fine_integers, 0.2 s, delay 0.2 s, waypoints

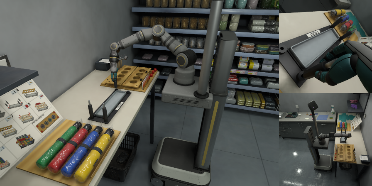R 514 126 953, 0 0 -100, -17 98 0, 16, tips 13 26 104, 18 55 105, 3 53 105. Base. Camera -8 1180 1524, 27 -82 -51, -95 -30 -2
51431,12648,95339,-2750,31247,27,1558,1343,2550,10383,1751,5473,10549,330,5264,10523,0,0,0

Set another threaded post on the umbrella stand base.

51324,12453,95087,-2801,31321,258,81,1537,4344,9785,1738,4043,10035,345,4757,10318,-3,-91,0
